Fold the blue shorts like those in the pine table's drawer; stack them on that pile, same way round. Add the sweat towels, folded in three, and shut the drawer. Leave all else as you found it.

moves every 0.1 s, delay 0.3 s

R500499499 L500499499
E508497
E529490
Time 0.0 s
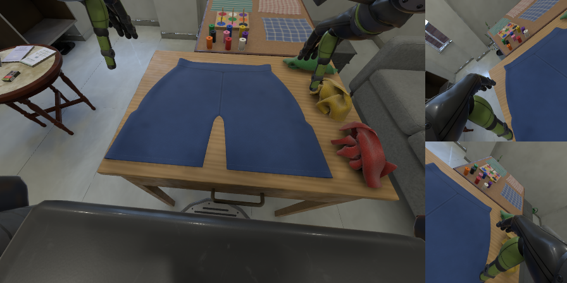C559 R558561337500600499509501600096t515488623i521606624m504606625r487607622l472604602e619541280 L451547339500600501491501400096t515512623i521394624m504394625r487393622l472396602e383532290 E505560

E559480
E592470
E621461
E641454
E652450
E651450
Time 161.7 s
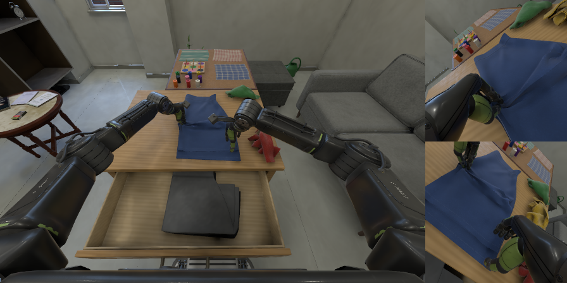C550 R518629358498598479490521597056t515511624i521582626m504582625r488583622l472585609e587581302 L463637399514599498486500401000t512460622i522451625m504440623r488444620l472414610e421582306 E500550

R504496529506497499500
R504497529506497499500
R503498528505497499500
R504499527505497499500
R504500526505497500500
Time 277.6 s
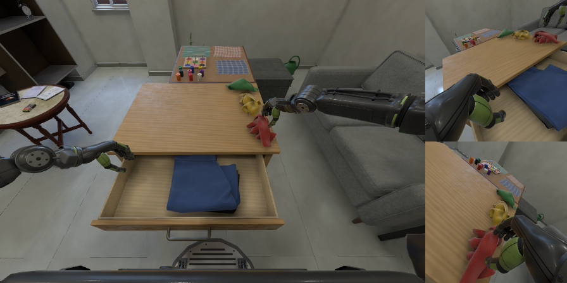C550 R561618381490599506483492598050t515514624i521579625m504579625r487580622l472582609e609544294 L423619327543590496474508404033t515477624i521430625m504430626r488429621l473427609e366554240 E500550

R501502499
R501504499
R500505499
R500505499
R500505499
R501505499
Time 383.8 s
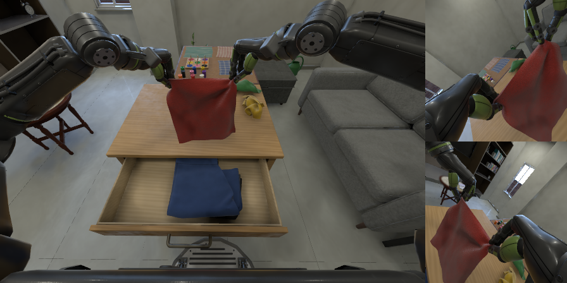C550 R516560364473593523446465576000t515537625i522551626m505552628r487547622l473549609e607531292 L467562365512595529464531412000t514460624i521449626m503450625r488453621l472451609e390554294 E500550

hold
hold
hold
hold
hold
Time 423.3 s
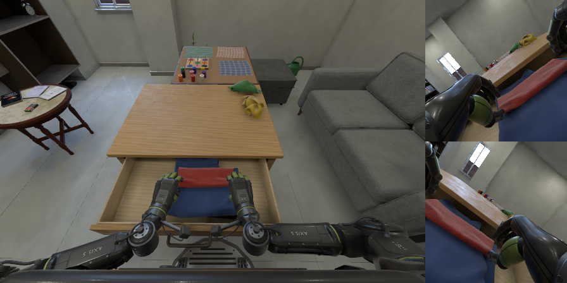C550 R517645316491584554491446583026t515526624i521567625m504567625r488568622l473570609e601610265 L467643317511583554490555417026t515474624i521433625m504432625r488432622l472430609e388607241 E500550

R500482503495500500500e499494512 L501483503495500501500
R500482504495500500500 L501482504496500501500
R500483505495500499500 L501482505496500501500
R500484505496500499500 L500484506496500500500
R500486505 L500486506497500500500
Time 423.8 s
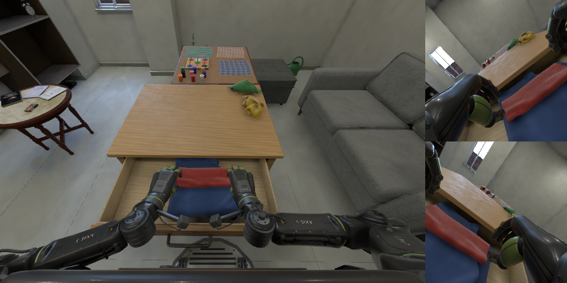C550 R517636317491589545490454588026t515526624i521567625m504567625r488568622l473570609e601607270 L467634317510589545489546412026t515474624i521433625m504432625r488432622l472430609e387605247 E500550

R500489504499500500500 L500489505
R500492504499500500500 L500492503
R501496502 L500496502499500500500
hold
hold
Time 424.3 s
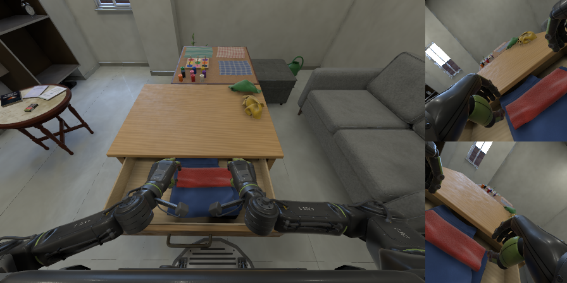C550 R517629319492591540490459591026t515526624i521567625m504567625r488568622l473570609e600605274 L467627320509591541488541410026t515474624i521433625m504432625r488432622l472430609e387604252 E500550

hold
R504494505t500493500i500507500m500507500r500507500l500507500 L501494504500501500500t500507500i500493500m500493500r500493500l500493500e499496507
R509489512499500500500 L501489509e500495513
R514483520 L502483515499502501500
R517479525498499500500 L503480519498502501500
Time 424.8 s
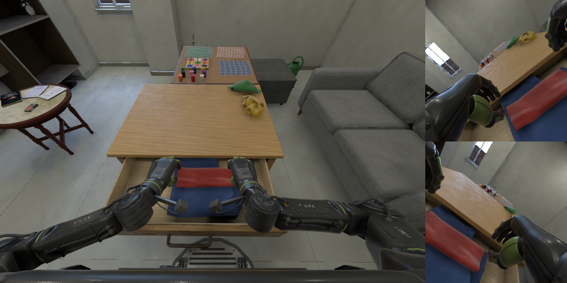C550 R517628320492591540490459591026t515526624i521567625m504568625r488568622l473570609e600604275 L467626321509591540488541409027t515474624i521433625m504432625r488432622l472430609e387604254 E500550

R520478528e518473508 L503479521498502501500
R521481528499500500500e517473505 L503480520499502500500
R521484527499500500500 L503482519499502500500
R521487527499500500500 L503484519499502500500
R522489528499501500500 L504486519500502501500
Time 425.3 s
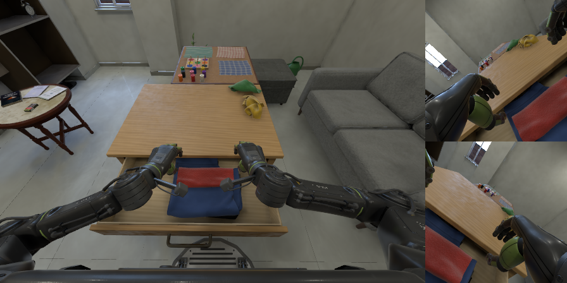C550 R526619332492592538490462592040t515520624i521574625m504574625r488575622l473576609e609592278 L468617330510592537484538409040t515481624i521426625m504426625r488425622l472424609e389601265 E500550

R523490528 L504486520500502501500
R523491528500501499500 L504487519499502501500
R524491528500502499500 L504487519
R523491528499502499500 L503488519500502500500
R524492528499503499500 L504488519500502500500
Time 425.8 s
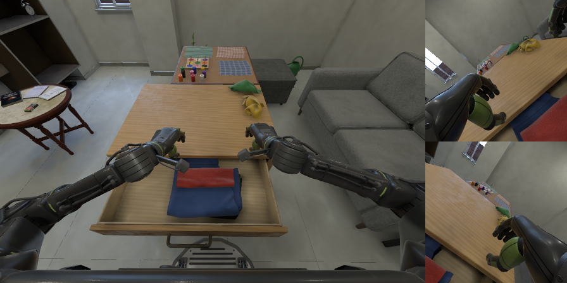C550 R539613349493593536490464593040t515520624i521574625m504574625r488575622l473576609e615584277 L470609341510593535480536409040t515481624i521426625m504425625r488425622l472424609e393598275 E500550

R524493528500503500500e503489503 L504489518500501501500
R525494529500503500500e502489504 L505490518500501501500e507492516
R526494529500504499500 L505492518500502501500
R526495528500504499500 L504492518
R523496526500504499500 L504494516
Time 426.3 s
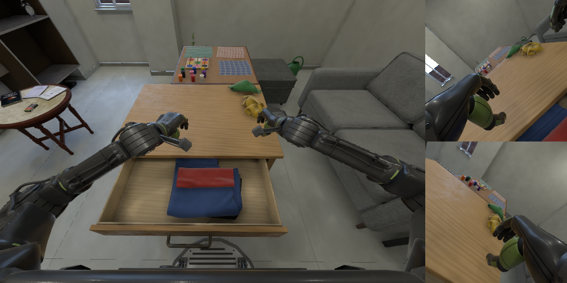C550 R551610364495594534494465594040t515520624i521574625m504574625r488575622l473576609e617578278 L473604351510594534477535409040t515481624i521426625m504425625r488425622l472424609e397595283 E500550

R520496523500503499500 L504495513500501501500
R515498516500503499500 L503497509
R510498511 L501498506
R505498505 L500499503
hold
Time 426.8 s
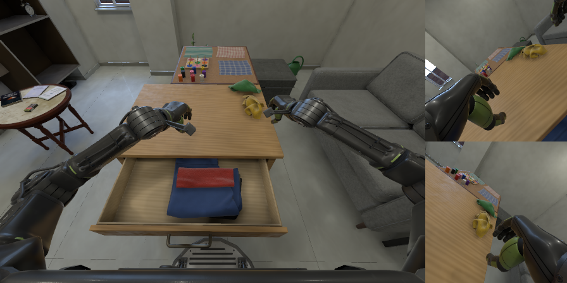C550 R564609378500594533500467594040t515520624i521574625m504574625r488575622l473576609e615576281 L475601360509594533474534410040t515481624i521426625m504425625r488425622l472424609e401592288 E500550

hold
hold
hold
hold
R499499498
L499499498
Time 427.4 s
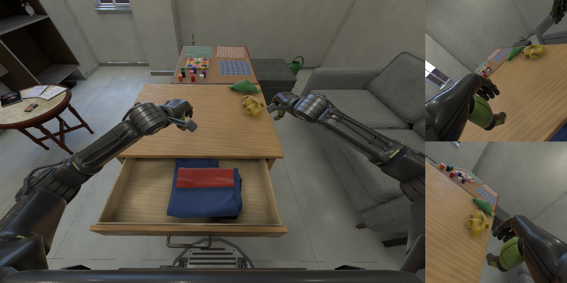C550 R566608380500594534501466594040t515520624i521574625m504574625r488575622l473576609e615576281 L475601361509594533474534410040t515481624i521426625m504425625r488425622l472424609e401592289 E500550

hold
R499498499
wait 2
B503500500
B511500500
B522500499
B534500498
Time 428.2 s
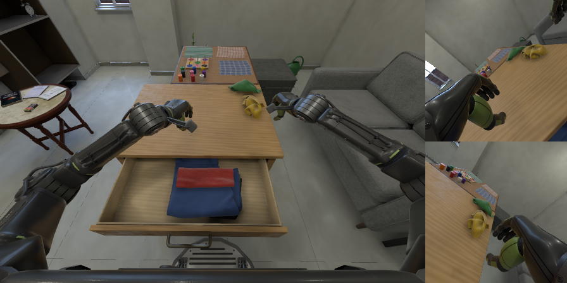C550 R565608380500594534501466594040t515520624i521574625m504574625r488575622l473576609e615576282 L475601361509594533474534410040t515481624i521426625m504425625r488425622l472424609e401592289 E500550

B543500498
B549499498
B553499498
B553500498
B550500498
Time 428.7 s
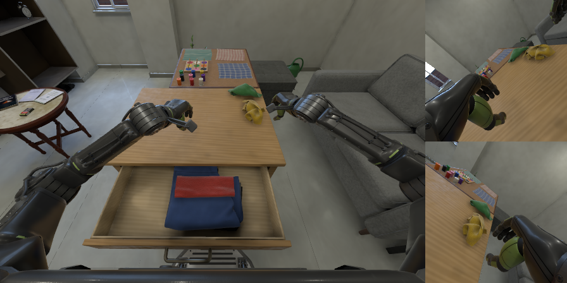C550 R565608380500594534501466594040t515520624i521574625m504574625r488575622l473576609e615576285 L475601361509594533474534410040t515481624i521426625m504425625r488425622l472424609e401593292 E500550

B544500498
B536500499
B525500499
B514499499
hold
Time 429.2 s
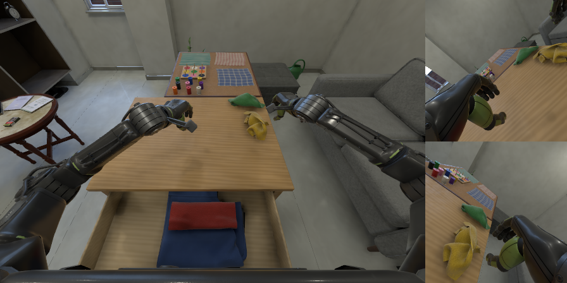C550 R565608379500594534501466594040t515520624i521574625m504574625r488575622l473576609e615576282 L475601360509594533474534410040t515481624i521426625m504425625r488425622l472424609e401592289 E500550

R500498497
hold
hold
hold
hold
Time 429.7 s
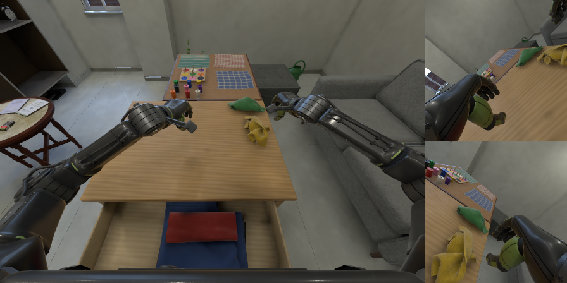C550 R565608380500594534501466594040t515520624i521574625m504574625r488575622l473576609e615576282 L475600361509594533474535410040t515481624i521426625m504425625r488425622l472424609e401592289 E500550

hold
hold
hold
hold
R501504501498500501500t500497500i500503500m500503500r500503500l500503500
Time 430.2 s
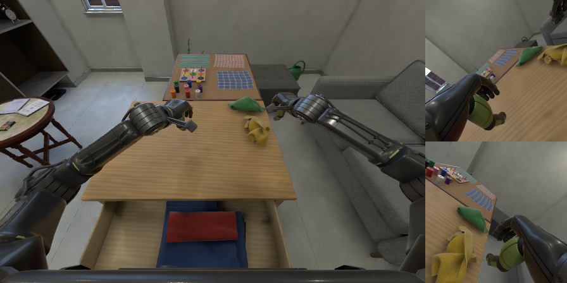C550 R565608380500594534501466594040t515520624i521574625m504574625r488575622l473576609e615576281 L475601361509594533474534410040t515481624i521426625m504425625r488425622l472424609e401592289 E500550

R503509503497499502500
R505514506495499502500
R506518507493499503500l500501500
R506520508493499504500
R507520507493499504500
